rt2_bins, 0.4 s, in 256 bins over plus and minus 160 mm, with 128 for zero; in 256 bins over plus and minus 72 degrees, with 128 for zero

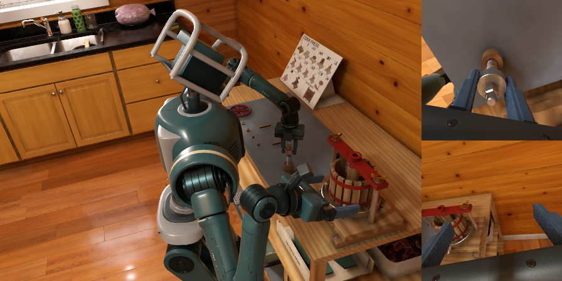R 353 -330 439, 87 39 -31, 41 -91 0, 110. L 358 291 114, 0 0 -100, 94 -34 0, 35. Base. Camera 131 -982 1047, -6 83 -55, 99 0 -10

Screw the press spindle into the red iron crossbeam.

0 128 128 128 128 128 128 0 129 126 157 128 128 128 254 128 128 128
